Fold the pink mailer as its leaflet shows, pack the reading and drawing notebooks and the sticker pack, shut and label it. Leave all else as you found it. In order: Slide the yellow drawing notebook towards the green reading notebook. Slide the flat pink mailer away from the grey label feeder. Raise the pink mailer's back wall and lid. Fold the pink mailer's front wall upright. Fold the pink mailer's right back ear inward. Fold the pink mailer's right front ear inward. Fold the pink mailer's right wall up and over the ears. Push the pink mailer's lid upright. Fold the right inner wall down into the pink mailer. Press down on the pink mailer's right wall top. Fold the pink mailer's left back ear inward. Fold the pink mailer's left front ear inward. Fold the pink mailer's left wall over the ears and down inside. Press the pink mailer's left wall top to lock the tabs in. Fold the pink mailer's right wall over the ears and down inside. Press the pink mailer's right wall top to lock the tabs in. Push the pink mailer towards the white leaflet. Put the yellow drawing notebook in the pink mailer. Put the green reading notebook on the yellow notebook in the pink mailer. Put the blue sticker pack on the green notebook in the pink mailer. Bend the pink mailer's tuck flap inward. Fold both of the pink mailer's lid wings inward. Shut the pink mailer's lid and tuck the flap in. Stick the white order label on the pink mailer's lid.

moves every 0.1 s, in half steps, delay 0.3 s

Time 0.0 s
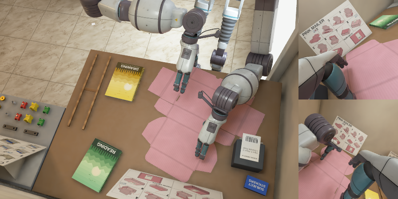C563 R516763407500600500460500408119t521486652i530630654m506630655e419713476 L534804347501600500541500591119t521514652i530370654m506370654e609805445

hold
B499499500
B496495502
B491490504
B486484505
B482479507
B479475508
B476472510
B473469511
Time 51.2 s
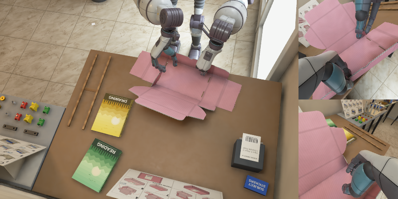C563 R496789441538589473408534482040t522528653i529588655m506588655e454775556 L541806444510597524549474583000t523460652i531441652m506441651e598786545

R479506557501518513500e620556575
R477508570499524514500e625552584
R468508583498528518500e608544591
R463520588498530521500e572534591
R465534581498528521500e533526584
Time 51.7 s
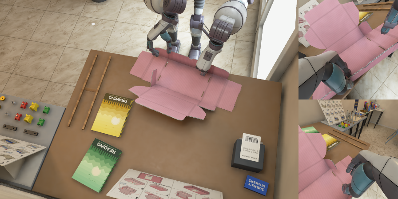C563 R488787460521591465402522499040t522528653i529588655m506588655e465787572 L541806444510597524549474583000t523460652i531441652m506441651e599786545

R476558554498520515500e486520564
R488582525500510508500e468514545
R489582494e476506524
R486568475503498497500e488500505
R482538460505496493500e487494480
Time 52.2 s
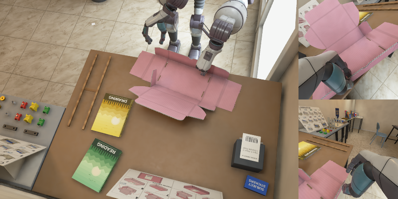C563 R479794480499591459403509522040t522528653i529588655m506588655e479795594 L541806444510597524549475583000t523460652i531441652m506441651e598786545

R481516450505494490500e474490459
R486502440506492489500e480484445
R492500437511490485500e494482440
R507498437515490481500e491474427
R518498440519492480500e471466415
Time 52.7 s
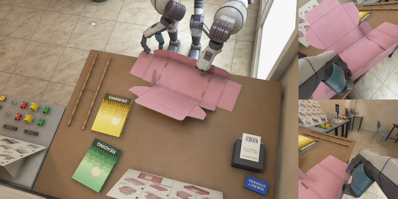C563 R476808473501592461403510521040t521528653i529588655m506588655e473795592 L541806444510597524549475583000t523460652i531441652m506441651e598786545

R529498446521490481500e466462415
R539502454522486483500e484464426
R547502465520482487500e517472444
R555500474516480488500e548482464
R558500490515480489500t501499501e563492483
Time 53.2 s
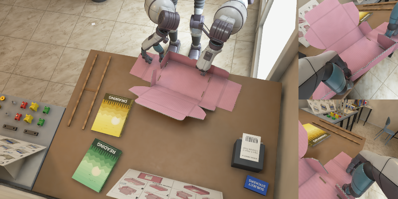C563 R479808458519595476404523515040t521528653i529588655m506588655e468787572 L541806444510597524549474583000t523460652i531441652m506441651e598786545

R558502501510480491500e564500496
R541502503506484495500e545502502
Rt500499500
hold
hold
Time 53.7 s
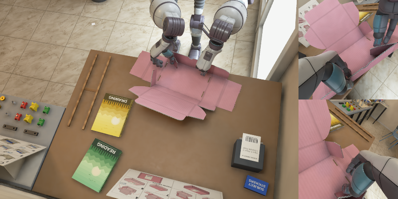C563 R494807455532595495405532502040t522528654i529588655m506588655e479783564 L541806444510597524549474583000t523460652i531441652m506441651e598786545

R494462497488500505500e504504507
R486422497477500510500t499496500i501503500m500503500e499506511
R480410502472504514500t499492500i501507500m500507500e481508515
R475430514471508516500t499488499i500510500m500510500e458512519 L500522506
R470460527471512516500t500492500e447520537
